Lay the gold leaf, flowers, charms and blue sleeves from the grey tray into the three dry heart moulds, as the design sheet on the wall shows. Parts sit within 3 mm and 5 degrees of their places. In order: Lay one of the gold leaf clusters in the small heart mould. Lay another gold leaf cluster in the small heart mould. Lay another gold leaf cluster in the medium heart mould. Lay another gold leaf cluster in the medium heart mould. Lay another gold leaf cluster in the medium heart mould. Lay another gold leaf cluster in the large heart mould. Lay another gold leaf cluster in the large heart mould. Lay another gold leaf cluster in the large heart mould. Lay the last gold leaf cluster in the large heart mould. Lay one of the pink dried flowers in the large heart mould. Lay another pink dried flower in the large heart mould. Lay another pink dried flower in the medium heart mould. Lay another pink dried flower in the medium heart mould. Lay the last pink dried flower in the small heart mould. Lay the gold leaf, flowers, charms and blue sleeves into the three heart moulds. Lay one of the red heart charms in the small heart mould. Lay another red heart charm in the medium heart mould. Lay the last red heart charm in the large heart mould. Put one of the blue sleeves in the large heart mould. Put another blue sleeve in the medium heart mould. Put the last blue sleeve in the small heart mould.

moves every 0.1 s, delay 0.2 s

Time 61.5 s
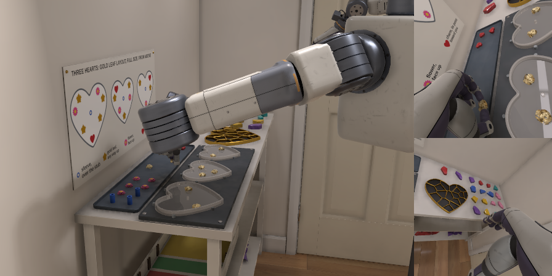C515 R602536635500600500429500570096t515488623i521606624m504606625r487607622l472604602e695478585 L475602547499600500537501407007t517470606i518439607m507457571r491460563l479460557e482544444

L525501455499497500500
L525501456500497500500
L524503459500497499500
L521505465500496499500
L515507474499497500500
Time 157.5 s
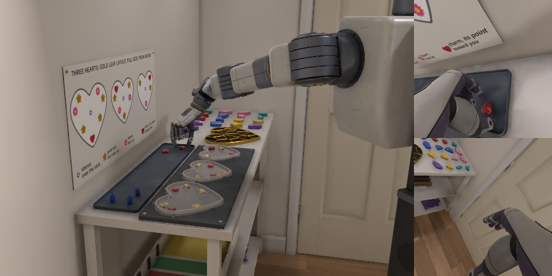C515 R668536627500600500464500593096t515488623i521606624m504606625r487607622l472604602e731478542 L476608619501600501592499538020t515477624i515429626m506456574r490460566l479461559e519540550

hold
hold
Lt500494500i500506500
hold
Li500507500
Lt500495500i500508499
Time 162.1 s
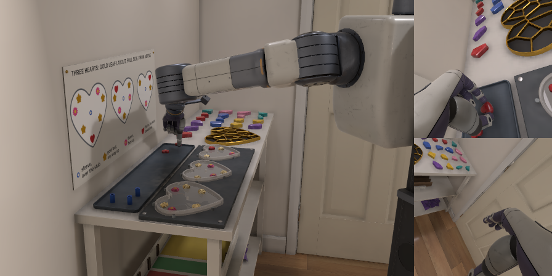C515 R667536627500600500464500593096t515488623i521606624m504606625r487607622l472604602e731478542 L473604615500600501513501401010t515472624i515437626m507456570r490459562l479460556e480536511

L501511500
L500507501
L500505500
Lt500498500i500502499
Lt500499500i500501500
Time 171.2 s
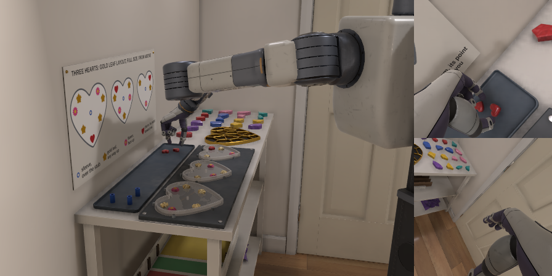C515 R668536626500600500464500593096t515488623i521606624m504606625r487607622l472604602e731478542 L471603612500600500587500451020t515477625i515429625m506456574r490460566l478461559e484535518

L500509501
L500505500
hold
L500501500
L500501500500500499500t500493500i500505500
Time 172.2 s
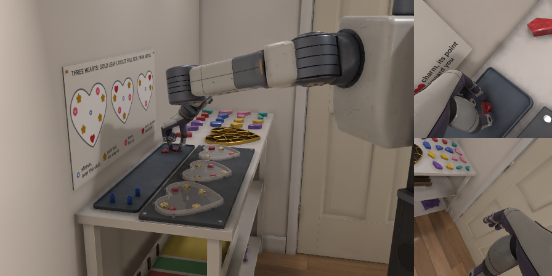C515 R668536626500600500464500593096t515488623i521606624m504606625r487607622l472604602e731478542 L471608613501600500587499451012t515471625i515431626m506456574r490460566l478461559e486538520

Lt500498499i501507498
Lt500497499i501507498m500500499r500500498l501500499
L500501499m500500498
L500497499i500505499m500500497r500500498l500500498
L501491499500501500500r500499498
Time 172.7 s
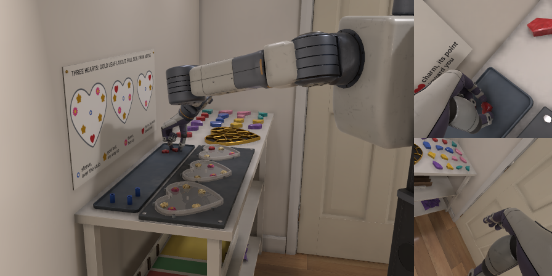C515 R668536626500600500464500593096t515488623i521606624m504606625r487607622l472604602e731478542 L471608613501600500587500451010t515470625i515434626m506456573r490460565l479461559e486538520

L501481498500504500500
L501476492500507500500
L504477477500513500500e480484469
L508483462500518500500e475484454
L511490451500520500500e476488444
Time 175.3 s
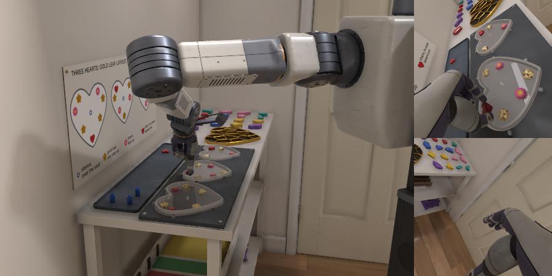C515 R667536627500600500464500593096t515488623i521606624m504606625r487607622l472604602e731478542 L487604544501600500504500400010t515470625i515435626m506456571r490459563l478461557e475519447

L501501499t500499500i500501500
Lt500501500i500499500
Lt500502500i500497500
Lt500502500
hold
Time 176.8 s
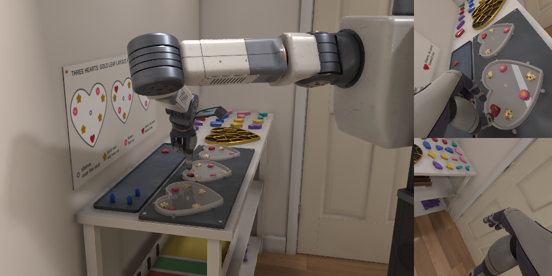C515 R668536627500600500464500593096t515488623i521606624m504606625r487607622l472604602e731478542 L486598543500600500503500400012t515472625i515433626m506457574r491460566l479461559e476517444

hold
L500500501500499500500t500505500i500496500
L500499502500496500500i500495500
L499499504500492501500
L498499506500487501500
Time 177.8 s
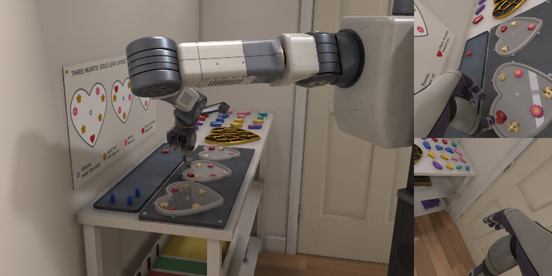C515 R668536626500600500464500593096t515488623i521606624m504606625r487607622l472604602e731478542 L484597548500600500531500405019t515477625i515429626m506456574r491460566l479461560e475519448

L490500528500481501500e492508534
L489500531500481501500
L488499532500481501500
L488500532500481500500
L488500533500481500500
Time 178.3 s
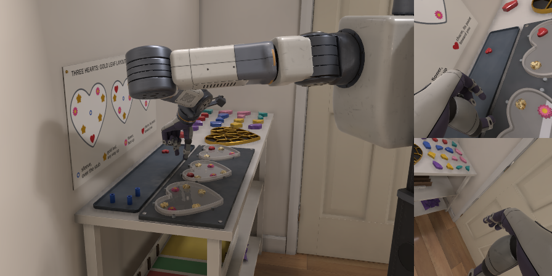C515 R668536627500600500464500593096t515488623i521606624m504606625r487607622l472604602e731477542 L479597562500600500562500422019t515477625i515429626m506456574r491460566l479461560e471523464

L488500533500482500500
L488500533500482501500
L488500533500481501500
L488500533500481500500e509506544
L488500532500482500500e511504544
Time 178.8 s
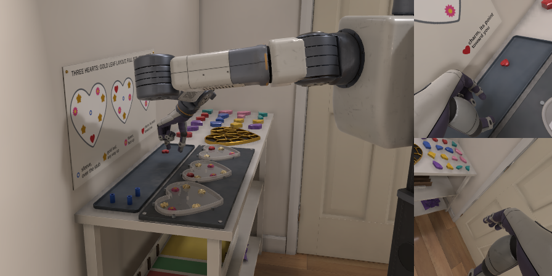C515 R667536627500600500464500593096t515488623i521606624m504606625r487607622l472604602e731477542 L472597579500600500585500447019t515477625i515429626m506456574r491460566l479461560e471529485

L488501532500481501500e513503542
L489502532500481501500
L489503530500481501500
L491505526500481500500
L493506520500482500500
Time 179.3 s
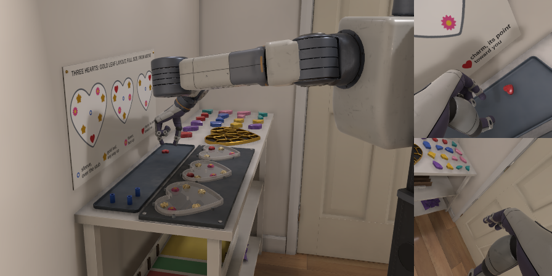C515 R668536627500600500464500593096t515488623i521606624m504606625r487607622l472604602e731478542 L465598596500600500598500480019t515477625i515429626m506456574r491460566l479461560e478531508

L494507515500482501500
L495506511500485501500
L497506508500489501500
hold
hold
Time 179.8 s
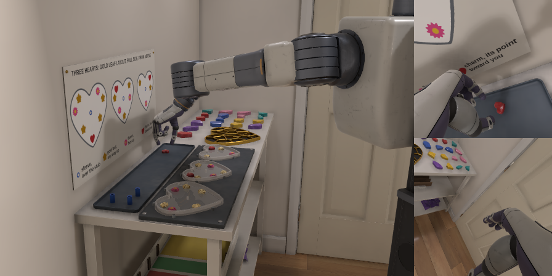C515 R668536627500600500464500593096t515488623i521606624m504606625r487607622l472604602e731478542 L462601605500600500599500510019t515477625i515429626m506456574r491460566l479461560e488535525

L500499499501500500500
L500500500
L500500500500500500500
L500501501
L500507503
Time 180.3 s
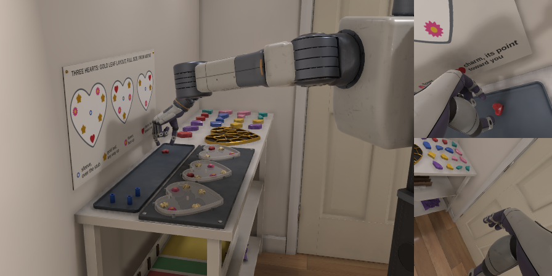C515 R667536626500600500464500593096t515488623i521606624m504606625r487607622l472604602e731478542 L462601606500600500599500513019t515477625i515429626m506456574r491460566l479461560e490536527

L499514505500500499500
L499515505
L500513503
L500510501
L500506500
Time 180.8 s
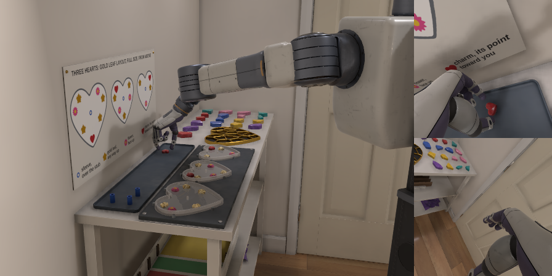C515 R667536627500600500464500593096t515488623i521606624m504606625r487607622l472604602e731478542 L462606608501600500599499513019t515477625i515429626m506456574r491460566l479461560e492538529

hold
hold
Lt500492500i499506500
hold
Lt500493500i500507500
Lt500494499i501509499
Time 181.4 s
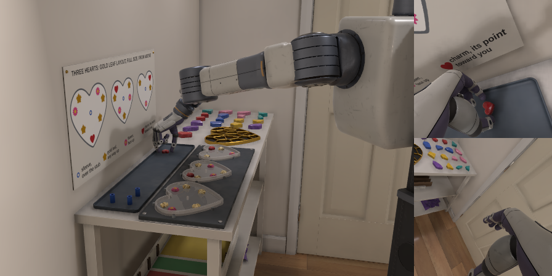C515 R668536626500600500464500593096t515488623i521606624m504606625r487607622l472604602e731478542 L462608608501600500599499513019t515477625i515429626m506456574r491460566l479461560e493540530

Lt501496498i501507498r499500499l500500499
Lt501496499m500500498r499499498l500500498
Lm500500497
L501497500r500499498l500500498
L501493500500501499500
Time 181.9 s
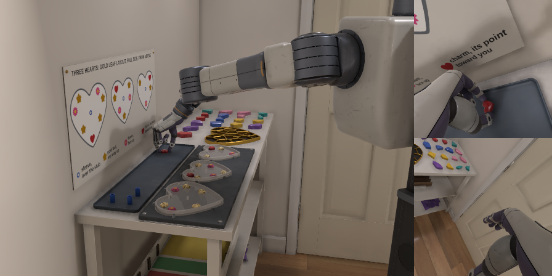C515 R668536626500600500464500593096t515488623i521606624m504606625r487607622l472604602e731478542 L461608608500600500599500513011t515470624i515433626m506456574r490460565l479461559e493540530

L500488500500503500500
L501486499500506500500e491489493
L503484496500512500500
L505484493500517500500
L509486488500519500500
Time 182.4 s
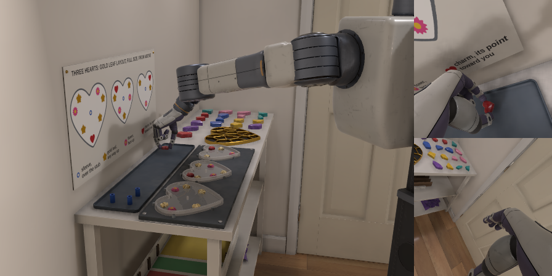C515 R668536627500600500464500593096t515488623i521606624m504606625r487607622l472604602e731478542 L462604608501600500600499509011t515471625i515434625m506456571r490459563l479461557e491537528

L514488484500520500500
L517493480500520499500
L519496478500520499500
L520499477500520500500
L521500477500520500500e487493470
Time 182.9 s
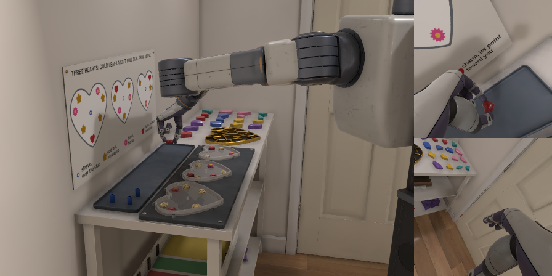C515 R667536627500600500464500593096t515488623i521606624m504606625r487607622l472604602e731478542 L468597601500600500597500475011t515471625i515434625m506456571r490459563l479461557e480533513

L521501477500520499500
L520500476500520499500
L520501476499520500500
L520500476500520500500
L520500477500520499500
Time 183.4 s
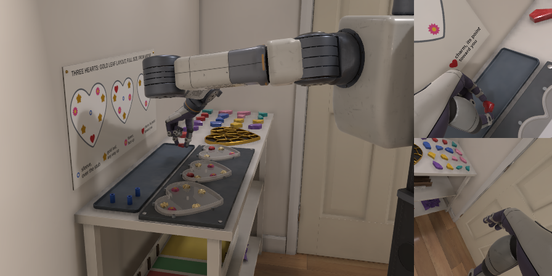C515 R668536627500600500464500593096t515488623i521606624m504606625r487607622l472604602e731478542 L478597590500600500583500445011t515471625i515434625m506456571r490459563l479461557e474530496

L520500477500520499500
L520500477500520500500
L520500476500520500500
L521500476500520499500
L521500477500519499500
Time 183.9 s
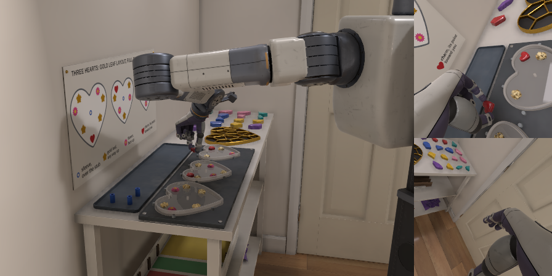C515 R668536627500600500464500593096t515488623i521606624m504606625r487607622l472604602e731478542 L489597576500600500555500416011t515471625i515434625m506456571r490459563l479461557e471528481

L520500477500520500500
L520501476500520500500
L520501476500520499500
L520500476500520499500
L521500476500520500500
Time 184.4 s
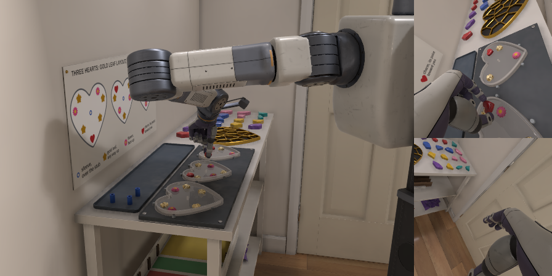C515 R668536627500600500464500593096t515488623i521606624m504606625r487607622l472604602e731478542 L500597564499600500521500402011t515471625i515434625m506456571r490459563l479461557e471525468

L521500477500520500500
L519501478499519499500
L518501479499520499500
L517502481500520500500
L514503483500520500500
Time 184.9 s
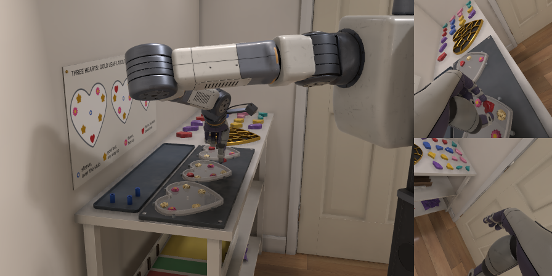C515 R668536627500600500464500593096t515488623i521606624m504606625r487607622l472604602e731478542 L511597551500600500485500401011t515471625i515434625m506456571r490459563l479461557e472522457

L512503486500520500500
L510502489500519499500
L507503492500516500500
L504503494500512500500
L502501497500507500500
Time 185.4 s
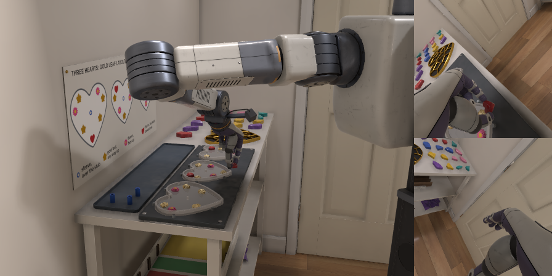C515 R668536626500600500464500593096t515488623i521606624m504606625r487607622l472604602e731478542 L519598543500600500451500413011t515471625i515434625m506456571r490459563l479461557e473521453

L501500499
hold
hold
B500500504
B500500515
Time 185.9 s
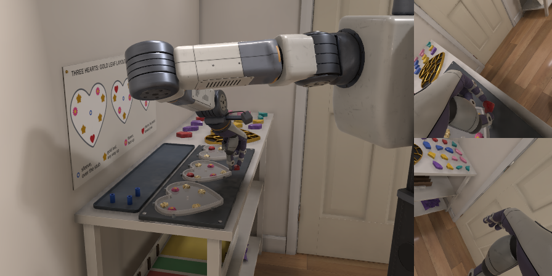C515 R668536627500600500464500593096t515488623i521606624m504606625r487607622l472604602e731478542 L520599542500600501441500419011t515471625i515434625m506456571r490459563l479461557e473521453

B500500531
B500500547
B500500559
B500500565
B500500569
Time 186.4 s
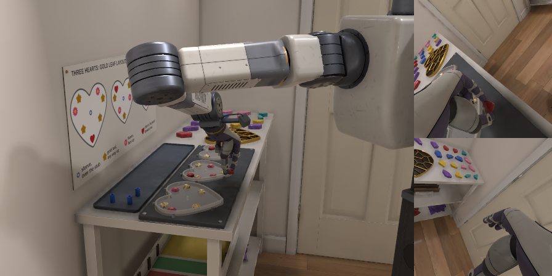C515 R651536631500600500454500589096t515488623i521606624m504606625r487607622l472604602e725478552 L514599531500600500450500413011t515471625i515434625m506456571r490459563l479461557e476521441

B500500568
B500500562
B500500551
B500500538
B500500523
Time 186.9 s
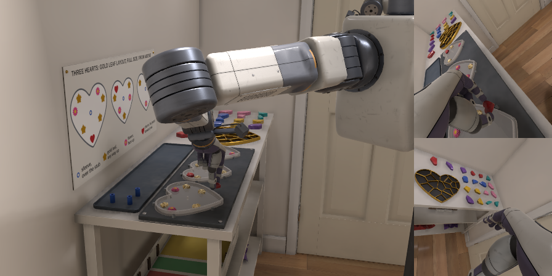C515 R613536636500600500434500575096t515488623i521606624m504606625r487607622l472604602e704477577 L504599505500600501473500404011t515471625i515434625m506456571r490459563l479461557e490521409

hold
hold
hold
hold
hold
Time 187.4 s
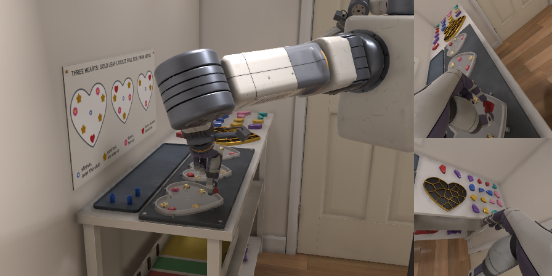C515 R604536636500600500430500571096t515488623i521606624m504606625r487607622l472604602e696477584 L503599499500600500478500402011t515471625i515434625m506456571r490459563l479461557e496521399

L499507499500497500500
L498514499500495499500
L499515500500495499500
L500512500
L501508499
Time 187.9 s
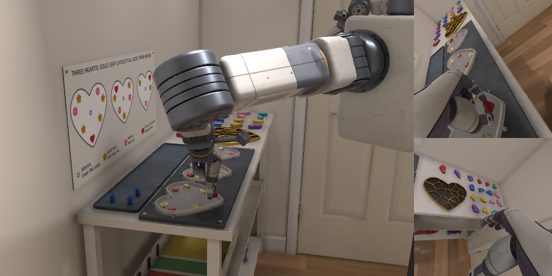C515 R605536636500600500430500571096t515488623i521606624m504606625r487607622l472604602e697478584 L503603499500600500483500402011t515471625i515434625m506456571r490459563l479461557e495522400

L501505498t500496499i500503500m500500499r500500499
Lt500499500i500501500
Lt500501500i500499500m500500501r500500501
Lt500503500i500498500m500500501r500500501
hold
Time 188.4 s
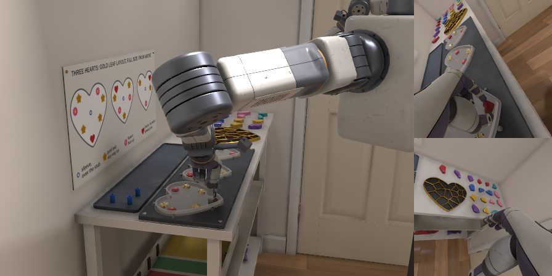C515 R605536636500600500430500571096t515488623i521606624m504606625r487607622l472604602e696478584 L503606498500600500484500401012t515471625i515433626m506456571r490459563l479461557e495523401

hold
hold
L500497500
L500493500t501502500i500501499
L500489500t501502500
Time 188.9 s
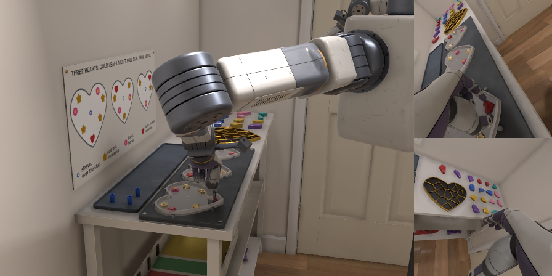C515 R605536636500600500430500571096t515488623i521606624m504606625r487607622l472604602e696478584 L503606498500600500484500401014t515473625i515431626m506456572r490459564l479461557e495523401

L500486500t500501500i500501500m500500501r500500501l500500501
L500486500m500500502r500500502l500500502
L499488500t500499499
L499493500t500499500m500500502
Lt500499500
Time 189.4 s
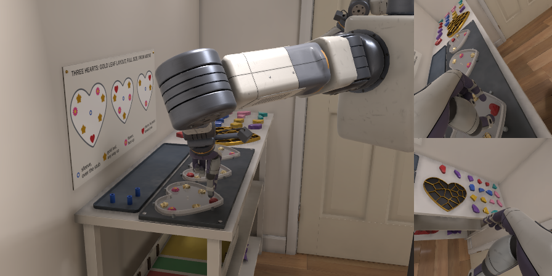C515 R605536636500600500430500571096t515488623i521606624m504606625r487607622l472604602e696478584 L503600498500600500484500401016t515475625i515432626m506457572r490459565l478461558e496521399

hold
hold
L496499500499497500500t500499500i500501500
L491498501499494501500
L483498501500491501500
L475498501500489500500
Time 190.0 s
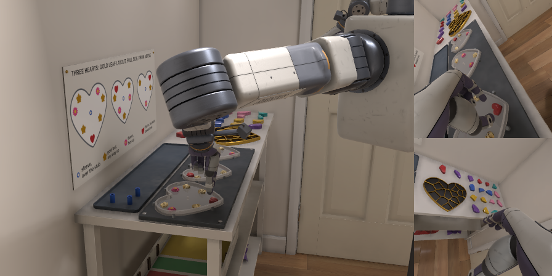C515 R605536636500600500430500571096t515488623i521606624m504606625r487607622l472604602e696478584 L502598498500600500487500401014t515473625i515433626m506457574r490459566l478461559e496521398

L464499501500488500500
L456500502500488500500
L449500503500487500500
L445499503500487500500
L443500502500487500500
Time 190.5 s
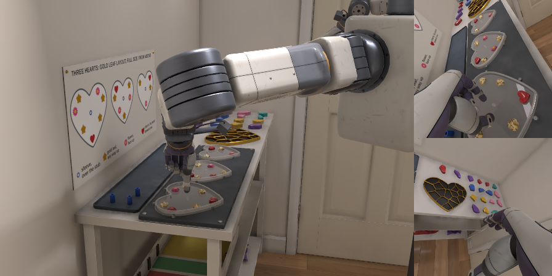C515 R605536636500600500430500571096t515488623i521606624m504606625r487607622l472604602e696478584 L484597499500600500507500400013t515473625i515433626m506457574r490459566l478461559e496520399

L445501502500488501500
L451503501500488501500
L459504501500488501500
L469506501500490501500
L480506501500493501500
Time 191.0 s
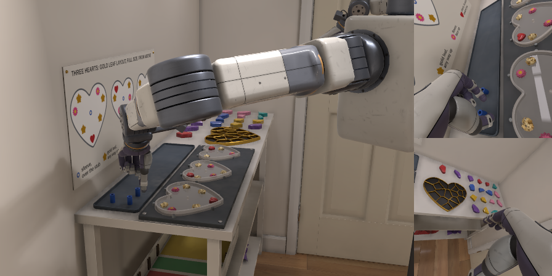C515 R605536636500600500430500571096t515488623i521606624m504606625r487607622l472604602e696477584 L456598500501600500530499404013t515473625i515433626m506457574r490459566l478461559e492523404

L490504500500496500500
hold
hold
hold
L502506501
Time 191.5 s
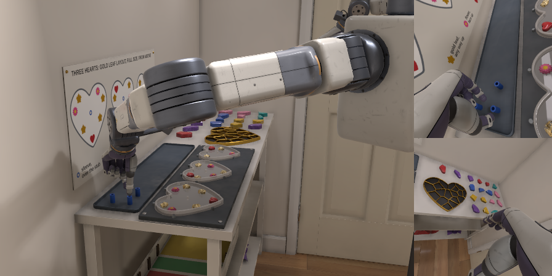C515 R605536636500600500430500571096t515488623i521606624m504606625r487607622l472604602e696477584 L449600500501600500538499408013t515473625i515433626m506457574r490459566l478461559e490524408

L503513501500500501500
L502515501e497501505
L501513501
L500509501
L501506500
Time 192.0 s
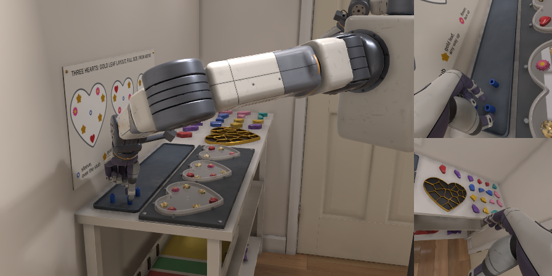C515 R605536636500600500430500571096t515488623i521606624m504606625r487607622l472604602e696477584 L450605500500600499538500408013t515473625i515433626m506457574r490459566l478461559e489525409

L500502499
hold
Lt499495500i500506500
hold
Lt500495500i501507500
